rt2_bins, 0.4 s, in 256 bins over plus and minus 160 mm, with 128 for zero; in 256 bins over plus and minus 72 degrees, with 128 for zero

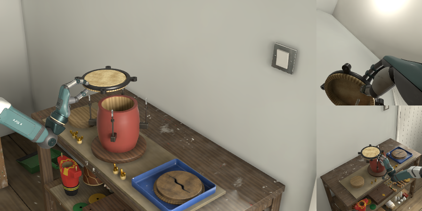R 629 55 284, 98 4 18, -18 2 98, 15, tips 15 25 125, 24 54 126, 6 54 126. Base. Camera -134 -1314 1029, 56 68 -47, 78 -62 2

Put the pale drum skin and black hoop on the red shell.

0 127 83 120 127 129 117 255 128 128 128 128 128 128 128 128 128 128 128 128
